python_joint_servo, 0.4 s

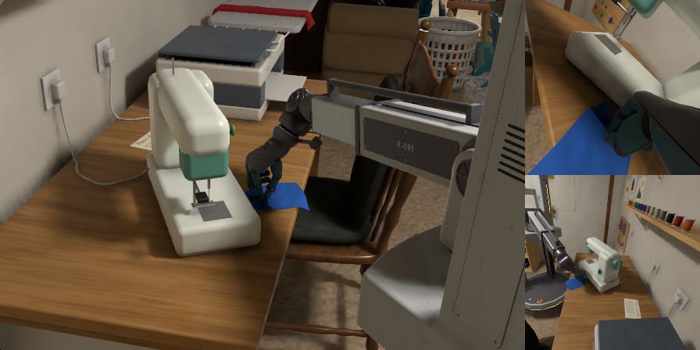R joints 10 77 174 35 -79 -97, 681 -11 14, -1 -4 -100, 19 98 -4, 0, tips 17 42 121, 17 55 121, 6 35 83, -8 30 74, -17 31 65. Torso joints 616. Camera -368 718 738, 73 -50 -47, -55 -83 3
arm.servo_j([0.181, 1.343, 0.174, 0.619, -1.378, -1.694])
arm.gripper.move(0.000)
arm.move_thumb(0.017, 0.042, 0.121)
arm.move_index(0.017, 0.055, 0.121)
arm.move_middle(0.006, 0.035, 0.083)
arm.move_ring(-0.008, 0.030, 0.074)
arm.move_little(-0.017, 0.031, 0.065)
torso.move(0.616)

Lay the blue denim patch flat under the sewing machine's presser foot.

arm.servo_j([0.207, 1.357, 0.168, 0.708, -1.398, -1.701])
arm.move_thumb(0.023, 0.081, 0.092)
arm.move_index(0.026, 0.013, 0.092)
arm.move_middle(0.007, 0.033, 0.079)
arm.move_ring(-0.008, 0.028, 0.068)
arm.move_little(-0.016, 0.030, 0.059)
